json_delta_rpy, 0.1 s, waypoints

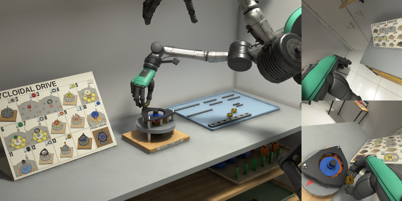R 601 -371 933, 1 0 -100, 60 80 1, 22, tips 15 27 124, 24 64 125, 7 65 125, -10 40 66, -21 39 59. L 541 188 1365, 0 1 -100, -100 0 0, 96, tips 15 12 123, 21 -106 124, 4 -106 125, -13 -107 122, -28 -104 102. Base. Camera 624 1385 1572, -3 -94 -34, -100 3 0

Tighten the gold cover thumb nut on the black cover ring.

{"right": {"position": {"x": -0.9, "y": -0.5, "z": 0.0}, "rotation": {"roll": -0.2, "pitch": 0.0, "yaw": 0.2}, "grip": 0.19, "thumb": {"thumb_x": 0.0, "thumb_y": 2.4, "thumb_z": -0.1}, "index": {"index_x": -0.2, "index_y": -3.0, "index_z": 0.3}, "middle": {"middle_x": 0.0, "middle_y": -2.7, "middle_z": 0.0}, "ring": {"ring_x": 0.0, "ring_y": 0.1, "ring_z": -1.4}, "little": {"little_x": -0.2, "little_y": -0.1, "little_z": -0.2}}, "left": {"position": {"x": -0.3, "y": 0.0, "z": 0.4}, "rotation": {"roll": -0.3, "pitch": 0.0, "yaw": 0.0}}, "base": {"forward": -0.1, "left": 0.0, "turn_left": 0.0}}
